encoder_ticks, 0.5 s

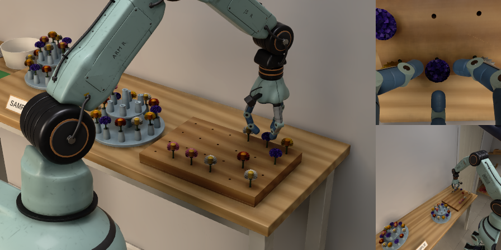R joints 20 31 91 3 50 -80, 493 -190 932, 0 -1 -100, 54 84 -1, 39, tips 0 -28 147, 24 13 147, -24 14 147. Torso joints 268. Base. Camera -748 -852 1713, 70 52 -48, 59 -81 -1
2281,2406,3086,2086,2611,1141,39,0,-28,147,24,13,147,-24,14,147,268,0,0,2048

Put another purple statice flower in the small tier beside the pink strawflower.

2280,2419,3090,2087,2594,1140,14,0,-19,147,14,8,146,-16,9,147,268,0,0,2048
